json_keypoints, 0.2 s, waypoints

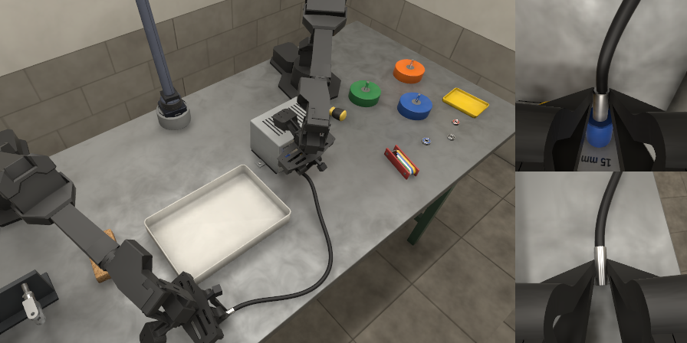R 619 -141 13, 10 51 -86, 99 2 13, 10. L 403 194 56, -20 5 -98, 13 -99 -8, 14. Camera 887 -223 794, -55 33 -76, 50 87 1
{"right": {"points": [607.7, -202.2, 115.4, 604.5, -141.6, 10.7, 634.5, -140.9, 14.7]}, "left": {"points": [426.3, 187.8, 173.9, 404.9, 177.6, 55.0, 400.5, 211.1, 57.7]}}

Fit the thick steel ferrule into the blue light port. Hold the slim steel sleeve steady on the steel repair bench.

{"right": {"points": [607.5, -202.1, 115.5, 609.3, -141.6, 11.4, 629.4, -141.0, 14.0]}, "left": {"points": [418.9, 187.2, 173.8, 396.9, 181.5, 55.4, 393.8, 205.1, 57.2]}}
